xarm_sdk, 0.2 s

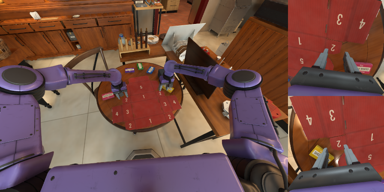R 596 -192 69, -1 7 -100, -16 98 7, 50. L 546 124 69, 1 -7 -100, -16 98 -7, 50. Base. Head -4 55. Camera 122 -5 660, 57 -4 -82, -7 -100 0
right.set_servo_cartesian([596.0, -192.1, 68.8, 176.0, -0.1, -170.9])
right.set_gripper_position(448)
left.set_servo_cartesian([545.7, 123.8, 69.3, -175.9, -0.3, -170.9])
left.set_gripper_position(451)
base.move(0.0, 0.0, 0.0)
head.move(-4.0, 55.0)

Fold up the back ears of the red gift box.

right.set_servo_cartesian([596.1, -192.0, 68.6, 176.0, 0.0, -170.9])
left.set_servo_cartesian([545.1, 123.7, 69.0, -175.9, 0.0, -170.9])
head.move(-4.1, 54.9)
